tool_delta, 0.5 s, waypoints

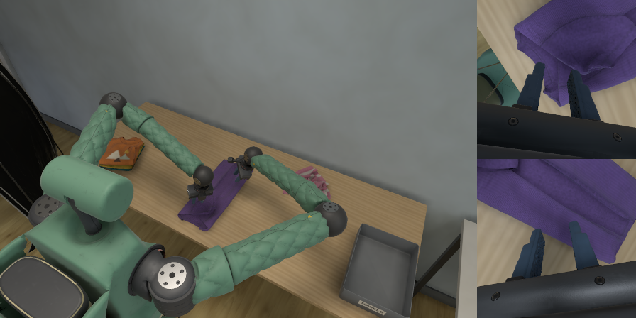R 2 1203 1106, -37 91 21, -19 -30 94, 32. L -182 1208 952, -20 97 12, 93 15 33, 29. Base. Camera 1332, 1 70 72, 100 -1 0

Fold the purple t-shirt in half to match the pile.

R607361502511480560500 L520440525487474444505 B500500500
